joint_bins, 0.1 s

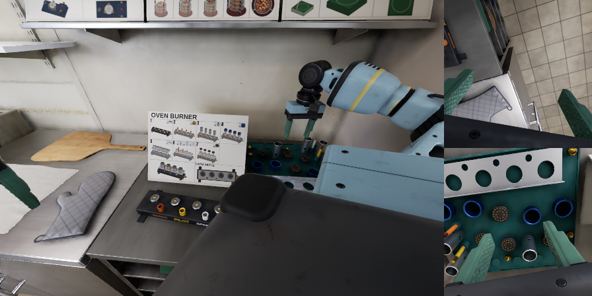R joints 96 120 -69 105 98 -99 40, 186 -653 227, -1 -1 -100, 81 59 -1, 64. L joints 142 16 -99 90 -57 91 -108, 431 31 340, 0 0 -100, 0 100 0, 110. Torso joints 472. Base. Head -55 36. Camera 119 -71 538, 46 -66 -59, -82 -57 0

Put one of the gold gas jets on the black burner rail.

131 126 124 138 128 130 108 100 128 128 128 128 128 128 128 255 128 128 128 128 128 128
